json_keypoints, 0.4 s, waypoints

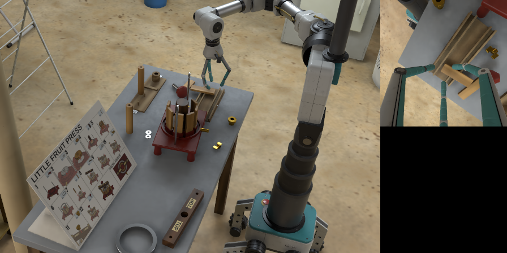R 437 -212 70, -13 -1 -99, 99 5 -13, 53, tips 0 -33 199, 29 17 200, -28 16 200. Base. Camera 119 1560 1378, 17 -73 -66, -96 -28 7
{"arm": {"points": [452.5, -210.2, 189.4, 401.0, -213.2, 75.1, 473.1, -209.9, 65.7], "thumb": [0.0, -32.8, 199.3], "index": [28.5, 16.5, 199.8], "middle": [-28.2, 16.4, 199.8]}, "base": [0.0, 0.0, 0.000]}

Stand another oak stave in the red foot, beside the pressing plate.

{"arm": {"points": [446.4, -209.9, 145.4, 394.3, -213.7, 31.3, 466.6, -210.4, 21.6], "thumb": [0.0, -32.8, 199.2], "index": [27.9, 16.3, 199.7], "middle": [-28.7, 16.0, 199.7]}, "base": [0.0, -0.1, 0.000]}
